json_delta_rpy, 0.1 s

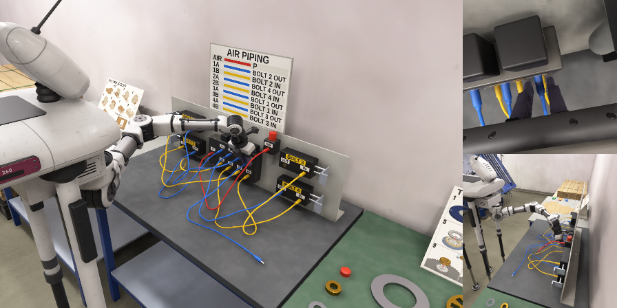R 900 -75 999, 42 0 -91, -1 -100 0, 23. Base. Camera -150 -853 1705, 69 57 -46, 65 -76 4

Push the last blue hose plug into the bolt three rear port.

{"arm": {"position": {"x": -2.0, "y": -0.2, "z": 3.5}}}
